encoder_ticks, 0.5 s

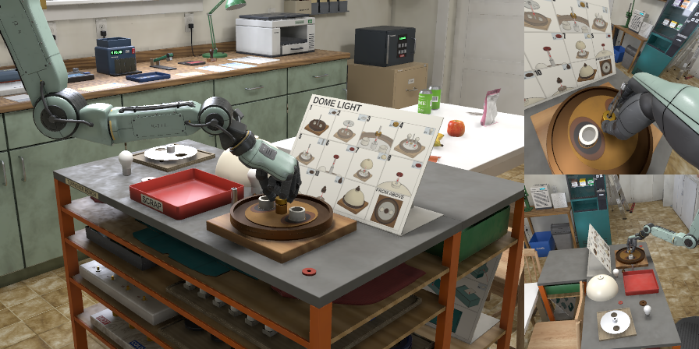R joints 21 9 86 7 -55 20, 652 -159 91, 20 27 -94, 80 -59 0, 12, tips 20 34 148, 21 76 150, 8 54 75, -13 51 67. Torso joints 836. Base. Camera 147 -1456 606, 32 90 -31, 94 -34 -1
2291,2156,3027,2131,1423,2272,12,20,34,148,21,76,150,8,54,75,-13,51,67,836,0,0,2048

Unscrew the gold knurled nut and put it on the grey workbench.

2378,2255,2887,2420,1306,1785,0,20,48,145,23,64,147,8,54,75,-13,51,67,836,0,0,2048
